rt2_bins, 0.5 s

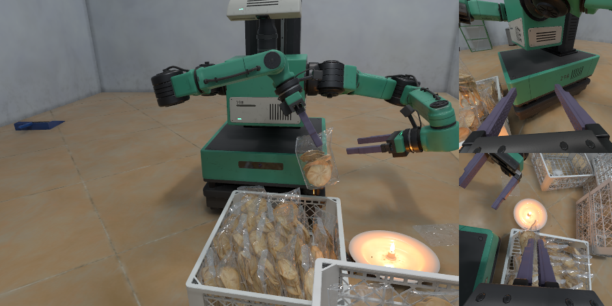R 314 167 319, 20 51 -84, 97 2 25, 7. L 170 282 261, -41 -87 -29, -91 42 4, 80. Camera 1188 156 622, -90 -24 -36, -24 97 -5

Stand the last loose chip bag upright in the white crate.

0 109 138 126 127 126 138 230 128 128 128 128 128 128 0
